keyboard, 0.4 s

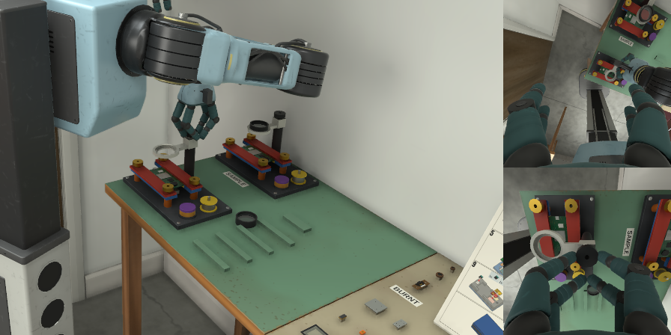R -85 604 1364, 0 100 0, 79 0 61, 26, tips 18 -21 131, 19 21 131, -19 8 127, -19 -8 127. L -231 321 1450, 0 100 0, 86 0 -50, 112, tips 19 66 131, 19 -66 131, -19 -66 131, -19 66 131. Base. Camera 759, 4 45 89, 100 -8 0

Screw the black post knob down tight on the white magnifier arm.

R> a16 f1 w1 e50 x14 thumb 1 -2 0 index 0 3 1 middle 0 1 1 ring 0 -2 1
